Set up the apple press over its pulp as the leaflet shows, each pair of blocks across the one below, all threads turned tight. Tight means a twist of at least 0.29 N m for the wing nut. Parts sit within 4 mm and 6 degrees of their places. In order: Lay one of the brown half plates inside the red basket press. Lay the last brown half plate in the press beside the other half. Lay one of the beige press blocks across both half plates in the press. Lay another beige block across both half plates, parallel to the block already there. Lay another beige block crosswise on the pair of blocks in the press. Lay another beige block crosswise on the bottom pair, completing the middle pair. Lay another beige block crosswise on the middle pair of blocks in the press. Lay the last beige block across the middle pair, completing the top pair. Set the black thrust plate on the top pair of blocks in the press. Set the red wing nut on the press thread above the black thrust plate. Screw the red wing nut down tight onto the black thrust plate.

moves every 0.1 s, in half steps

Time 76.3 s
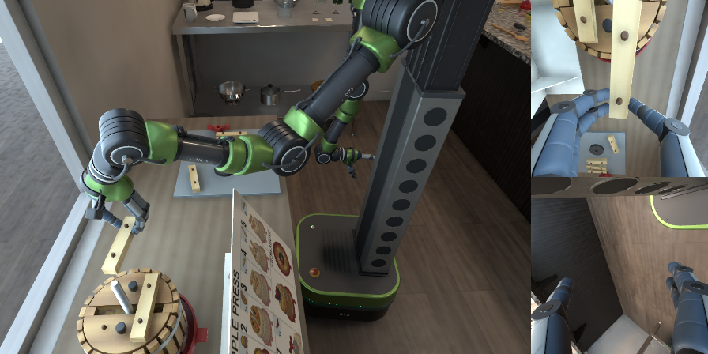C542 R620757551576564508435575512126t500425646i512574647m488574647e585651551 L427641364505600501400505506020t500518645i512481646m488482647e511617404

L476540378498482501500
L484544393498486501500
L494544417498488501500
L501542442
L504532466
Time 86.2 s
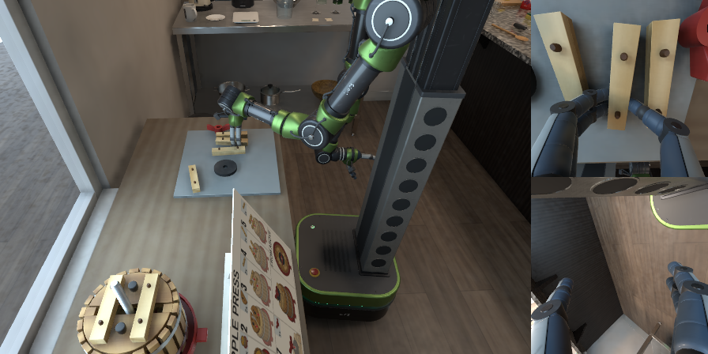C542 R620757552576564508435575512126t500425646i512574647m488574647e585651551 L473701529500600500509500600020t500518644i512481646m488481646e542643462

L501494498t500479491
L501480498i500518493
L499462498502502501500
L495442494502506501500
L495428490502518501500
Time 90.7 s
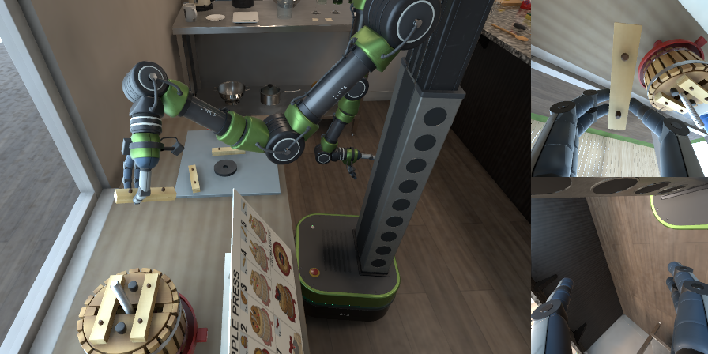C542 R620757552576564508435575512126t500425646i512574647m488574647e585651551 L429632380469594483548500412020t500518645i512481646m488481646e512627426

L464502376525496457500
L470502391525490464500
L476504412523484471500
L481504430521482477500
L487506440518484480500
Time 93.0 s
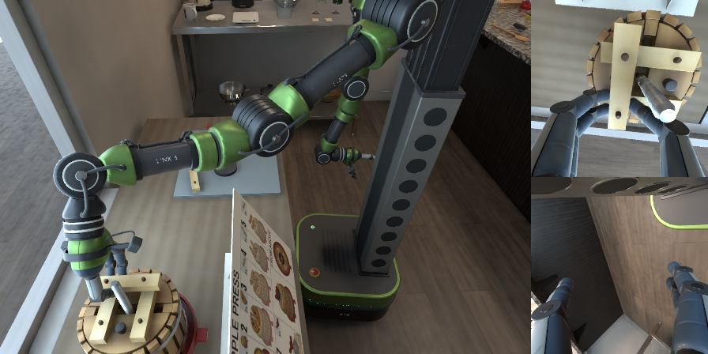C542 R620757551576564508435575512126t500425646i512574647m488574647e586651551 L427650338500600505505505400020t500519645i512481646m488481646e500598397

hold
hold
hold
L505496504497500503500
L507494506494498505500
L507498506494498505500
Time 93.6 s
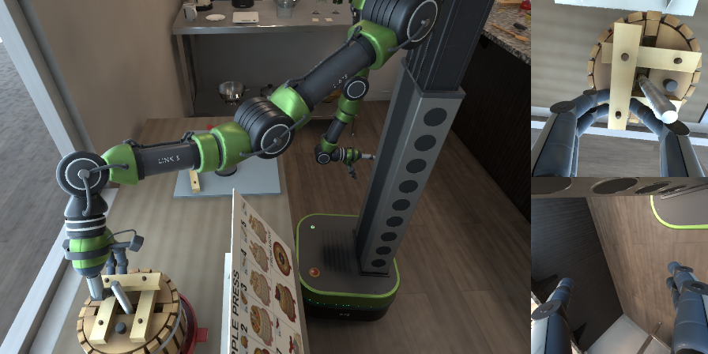C542 R620757551576564508435575512126t500425646i512574647m488574647e586651551 L427649339499600504505504400020t500519645i512481646m488481646e501601398

L505502506495500503500
L503508503
L501510502
L502510501
L503510503
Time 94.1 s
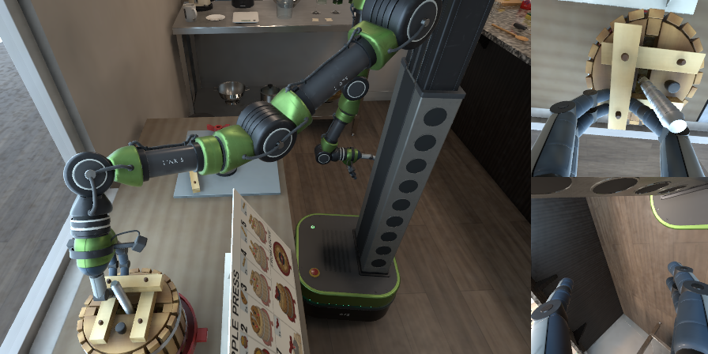C542 R620757551576564508435575512126t500425646i512574647m488574647e586651551 L427651339498600502505502400020t500519645i512481646m488481646e502603399

L503506503
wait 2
L504502501t500484494i500514495m500514495
L504500501t500494498i500506498m500505498
Lt500501500i500499500m500499500
L503494503t500502500i500498500m500498500
L501480502t500503500i500497500m500497500
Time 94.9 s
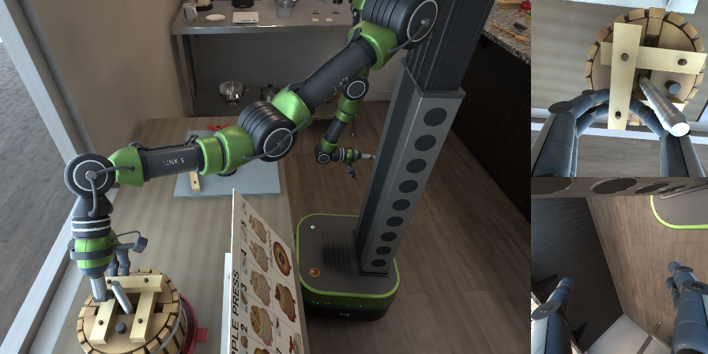C542 R619757551576564508435575512126t500425646i512574647m488574647e585651551 L427652339498600501505502400024t500520645i512480646m488479646e502603399

L496460505t500503500i500497500m500497500
L490442520499504502500
L486438546499512502500t500503500
L491456585500522500500t500503500i500498500m500499500
L498480618501530498500
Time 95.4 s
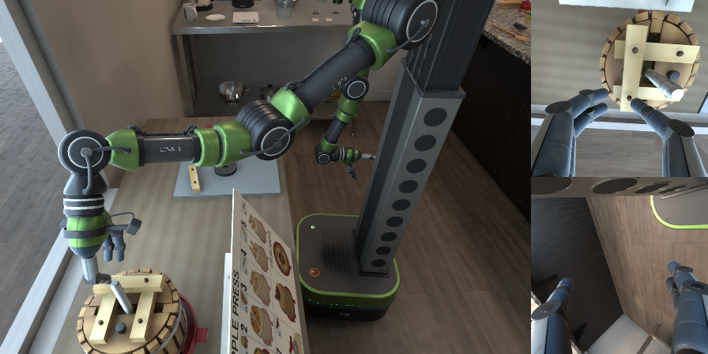C542 R620757551576564508435575512126t500425646i512574647m488574647e586651551 L425642345497600501499501400031t500525645i512477646m488477646e502604402

L506506646501540498500m500499501
L513524660500546500500
L517538666500548500500
L519548666500550500500
L522554665501550498500i500500501
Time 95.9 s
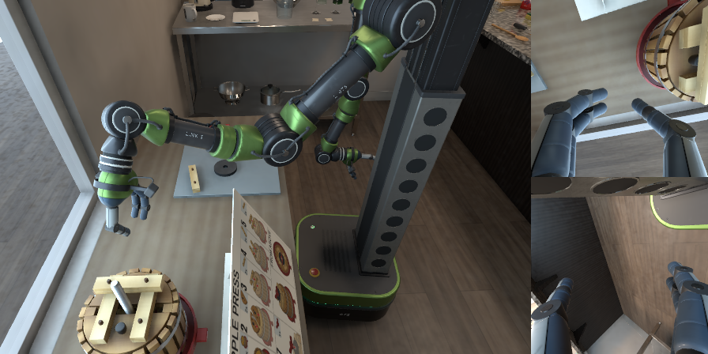C542 R620757551576564508435575512126t500425646i512574647m488574647e586651551 L427647377498600501468501405033t500526645i512475646m488475647e510623419

L522560663501550498500
L525562660500550500500
L525566660500550500500
L526568658500550500500
L526570658500550500500
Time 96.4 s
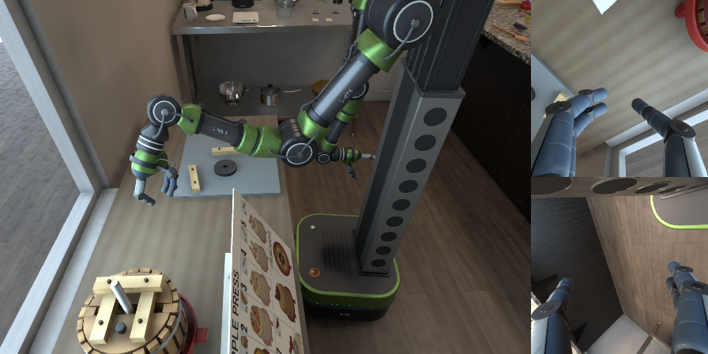C542 R620757552576564508435575512126t500425646i512574647m488574647e586651551 L431661411499600501436500423033t500526645i512475647m488475647e523636434

L526570656500550500500
L526572656500550500500
L525576654500550500500
L526580652500550500500
L525582645500546500500
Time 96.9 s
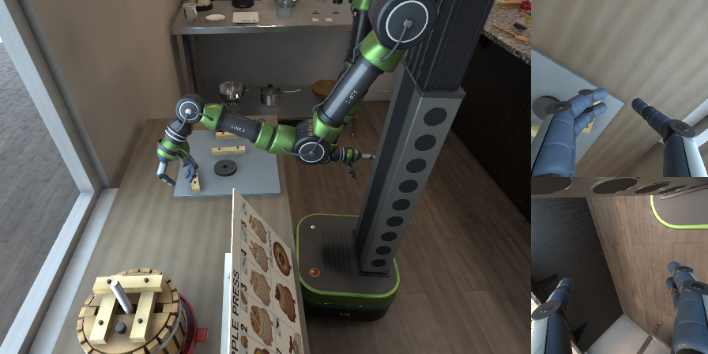C542 R620757552576564508435575512126t500425646i512574647m488574647e586651551 L436675441500600500415500448033t500526645i512475647m488475647e535643444

L523580632502540501500
L519572604502532501500
L514560573502524501500
L509540538
hold
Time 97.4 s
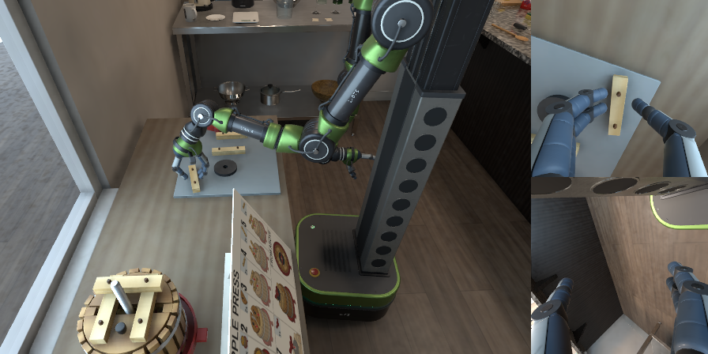C542 R620757552576564508435575512126t500425646i512574647m488574647e585651551 L440691465500600500404500472033t500526645i512475647m488475647e540644449

hold
hold
L500498500
hold
L500506500t500502501i500498500m500498500
L501518496
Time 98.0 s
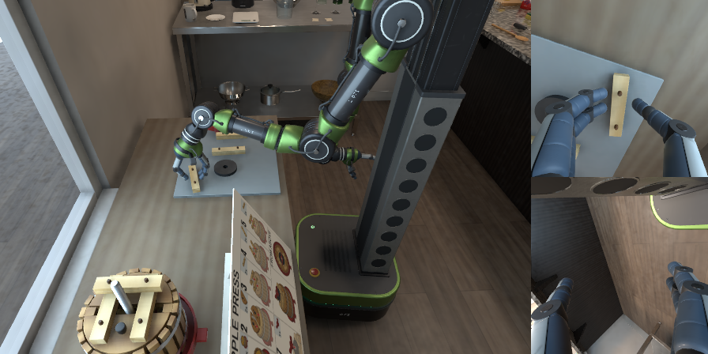C542 R620757552576564508435575512126t500425646i512574647m488574647e585651551 L439692465500600500404500473035t500527646i512475647m488475647e540645449

L501528496
L501534496500502500500
L501536496
L501536498
L502528499
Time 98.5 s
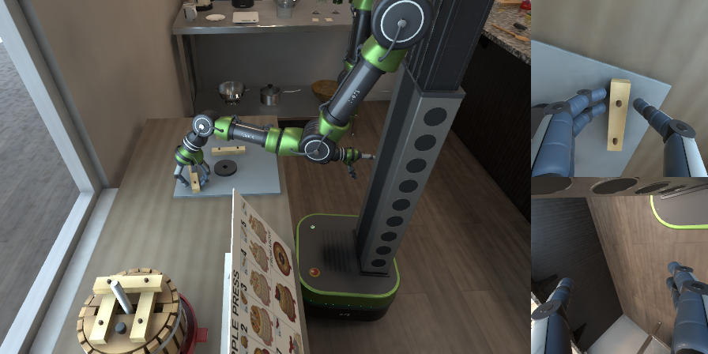C542 R620757552576564508435575512126t500425646i512574647m488574647e585651551 L439700465500600500404500473037t500528646i512473647m488474647e540645449

L502518499
hold
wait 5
L501498498
L499498498
hold
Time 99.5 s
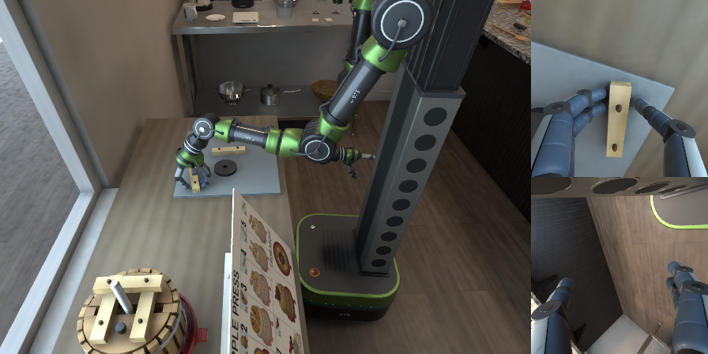C542 R620757552576564508435575512126t500425646i512574647m488574647e585651551 L439702464500600500404500473037t500528646i512473647m488474647e540645449

hold
hold
Lt500494500i500505500m500505500
Li500506500m500506500
Lt500494500i500506500
Lt500494500i500506500m500506500
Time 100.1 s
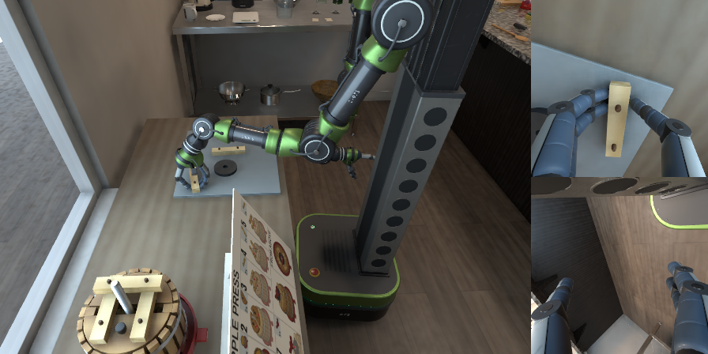C542 R620757552576564508435575512126t500425646i512574647m488574647e585651551 L439702464500600500404500473027t500522646i512478647m488478647e540645449

Lt500494500i500506500m500506500
Lt500498500i500506500m500503500
Lt500491496i500507497m500507497
Lt500482492i500513495m500514495
L502496501t500475487i500518492m500519492
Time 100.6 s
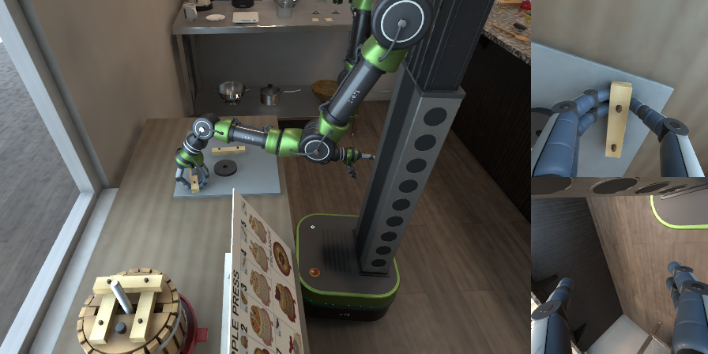C542 R620757552576564508435575512126t500425646i512574647m488574647e585651551 L439702464500600500404500473021t500519645i512481647m488481647e540645449

L502484499t500476489
L504466495499498502500i500519492
L504446478499494502500t500478490i500520492m500520492
L506426458500490500500
L509414430501484498500
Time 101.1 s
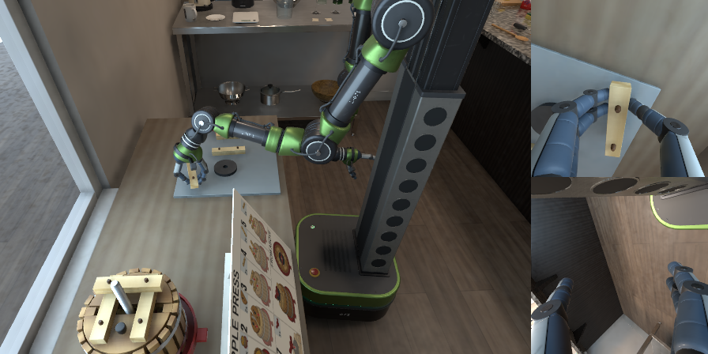C542 R620757552576564508435575512126t500425646i512574647m488574647e585651551 L439694461499600500404499471020t500518645i512481647m488481647e541645448

L511406407501480498500
L513402387501474498500
L513400372500470500500
L514400362499466498500
L513402358499464498500
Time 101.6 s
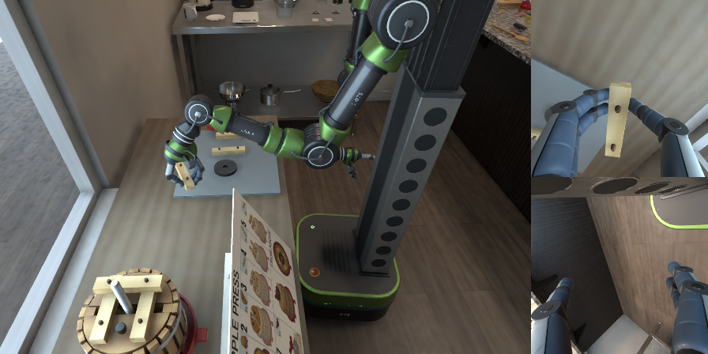C542 R620757552576564508435575512126t500425646i512574647m488574647e585651551 L442674438500600501411500454020t500518645i512481647m488481647e540645442

L514406356499464498500
L515408354501464498500
L515410352501466498500
L515410352500466500500
L514412350498466499500
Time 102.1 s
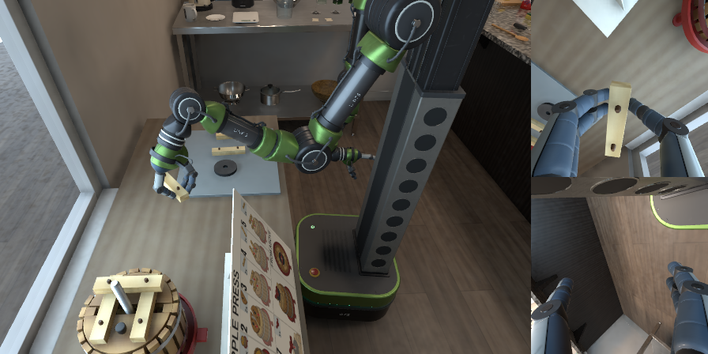C542 R620757552576564508435575512126t500425646i512574647m488574647e585651551 L445653405501600502428501431020t500518645i512481647m488481647e531641433

L514412350498464499500
L512414349501464498500
L512416349501464498500
L510418348500466500500
L509422346500466500500
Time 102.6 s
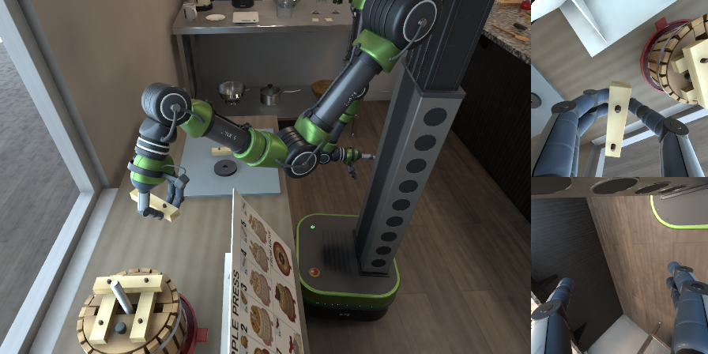C542 R620757551576564508435575512126t500425646i512574647m488574647e585651551 L446636372501600502448503415020t500518645i512481647m488481647e520631417

L507426343500466500500t500479491
L505432343500464500500
L505444345498464499500
L503456351498466499500
L500474360500466500500
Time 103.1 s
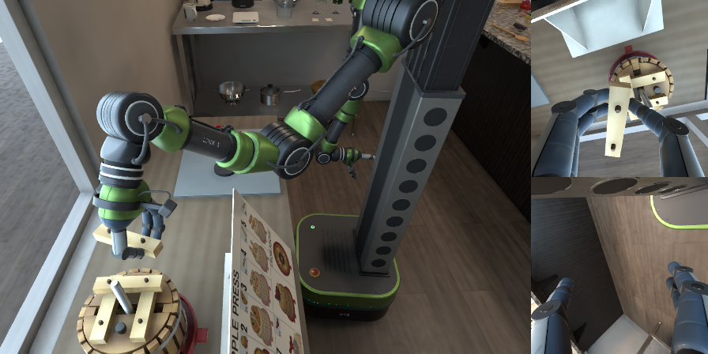C542 R620757551576564508435575512126t500425646i512574647m488574647e585651551 L447624340501600503471504404020t500518645i512481647m488481647e512615399

L498494374499466502500
L496524394499466502500
L493554419498466501500
L492584450498468501500
L489604480498472501500
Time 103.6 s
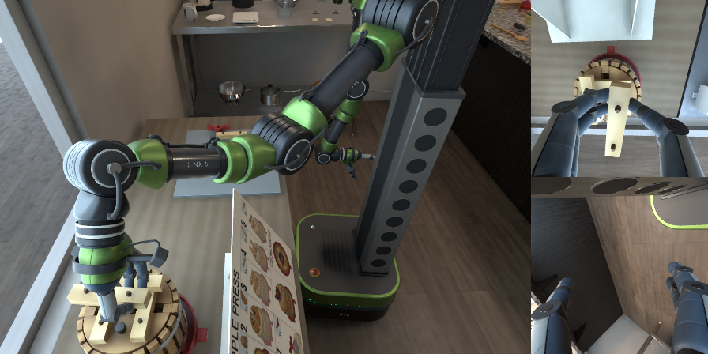C542 R620757551576564508435575512126t500425646i512574647m488574647e585651551 L446633320500600504495504400020t500518645i512481647m488481647e510603388

L491602503499478502500
L492588514500484500500
L496554513
hold
L503506505498498501500
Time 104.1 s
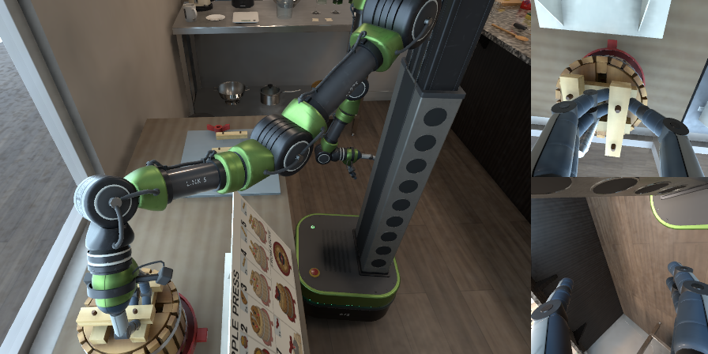C542 R620757551576564508435575512126t500425646i512574647m488574647e585651551 L444647321500600504505504400020t500518645i512481647m488481647e510605390

hold
hold
hold
L502500501
L502504501503502503500
L501508498
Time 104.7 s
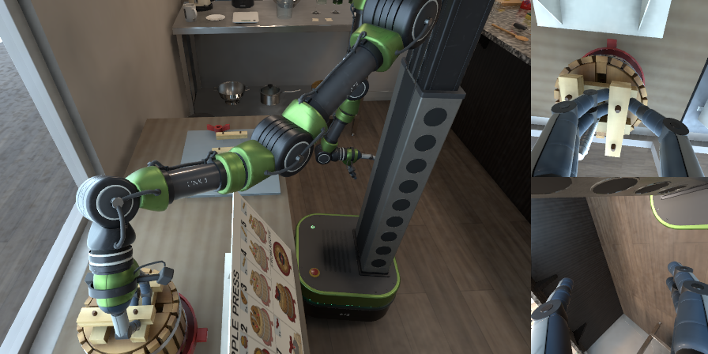C542 R620757551576564508435575512126t500425646i512574647m488574647e586651551 L444648321500600504505504400020t500518645i512481647m488481647e510606390

L501510498503502503500
L502510501t500480492i500521491m500521491
L501510502
L503512503
L501512502
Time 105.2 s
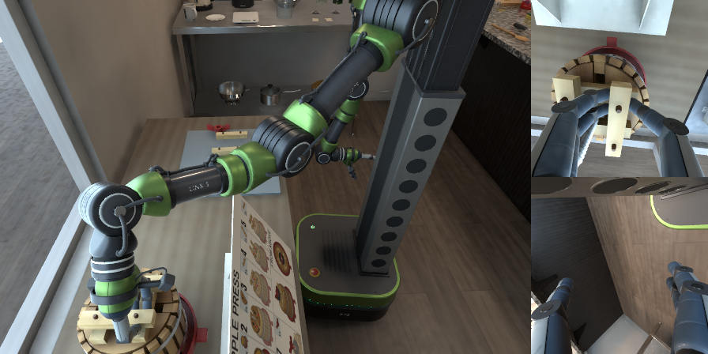C542 R620757551576564508435575512126t500425646i512574647m488574647e585651551 L444651321498600506504506400020t500518645i512482646m488481646e511606390

L501512502
L502506501
hold
hold
Lt500487496i500512496m500512496
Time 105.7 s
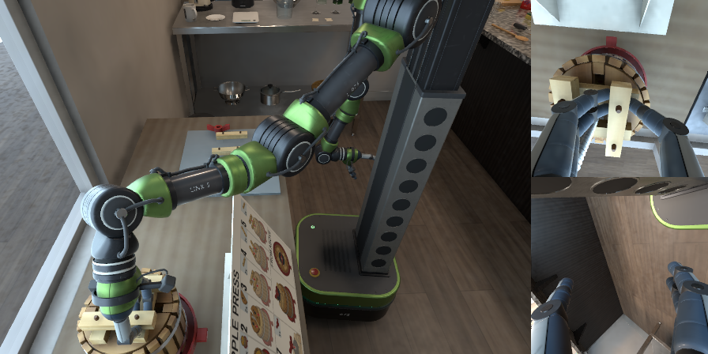C542 R620757552576564508435575512126t500425646i512574647m488574647e585651551 L444652321498600505504505400020t500518645i512482646m488481646e511606390

L503502503t500498499i500502499m500502499
L503500503t500501500i500499500m500499500
L503494503t500503500i500498500m500498500
L503474503t500504500i500497500m500497500
L505450510t500506500i500496499m500496499
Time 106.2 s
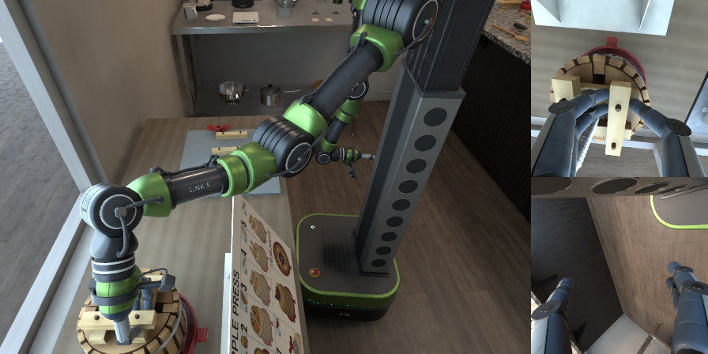C542 R619757551576564508435575512126t500425646i512574647m488574647e585651551 L444650321498600505504505400027t500522645i512478647m488478647e511606390

L509432540t500505500i500496500m500497500
L513428581500496500500
L520438623500480500500i500499500
L522450651498462501500
L525466668488440513500
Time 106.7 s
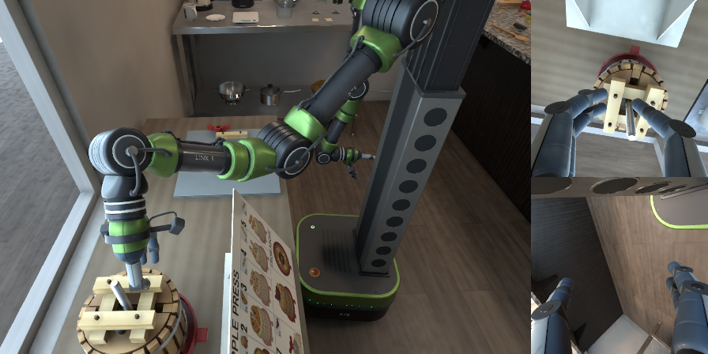C542 R620757551576564508435575512126t500425646i512574647m488574647e586651551 L446637341496600503517504401034t500526645i512475646m488475647e512614398

L526478677474426530500
L529490682462426551500
L531496683456436570500
L535502682467446584500
L536504680483454593500
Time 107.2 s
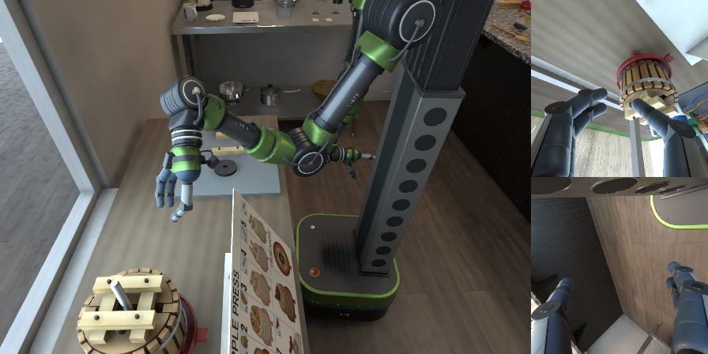C542 R619757552576564508435575512126t500425646i512574647m488574647e586651551 L450636374464589473557498418034t500526645i512475646m488475647e527637426

L536510674505464595500
L534516671524476593500
L533526669546484585500
L532532666567486574500
L530538666590484561500
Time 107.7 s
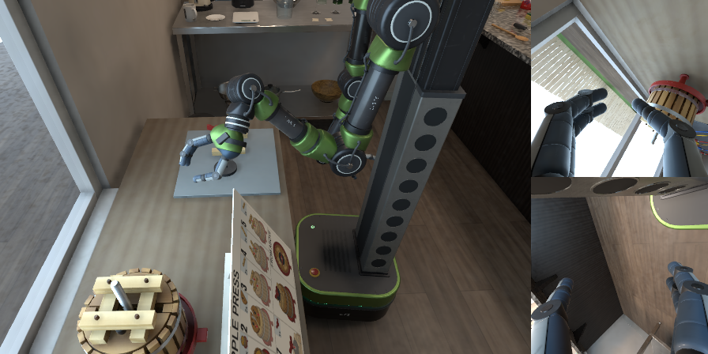C542 R620757552576564508435575512126t500425646i512574647m488574647e585651551 L456639410422557474558550436034t500526645i512475646m488475647e558650440

L530544664609478547500
L530548664622474526500
L531550662627472507500
L529552661623472487500
L527554661616472470500
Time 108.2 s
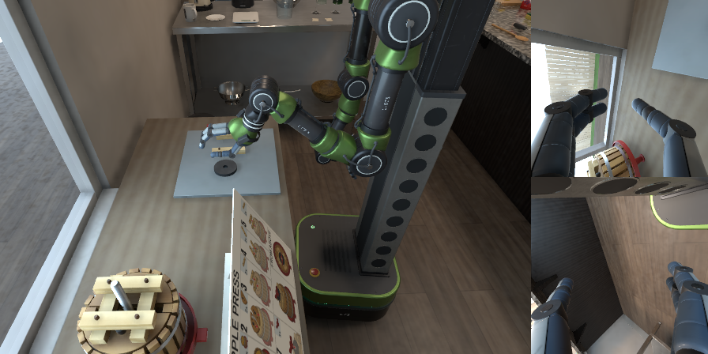C542 R620757552576564508435575512126t500425646i512574647m488574647e585651551 L461648445414550501550586508034t500526645i512475646m488475647e573651441

L525554662599474455500
L525554662584474444500
L522554663567472430500
L522556663552470417500
L520558663534466408500
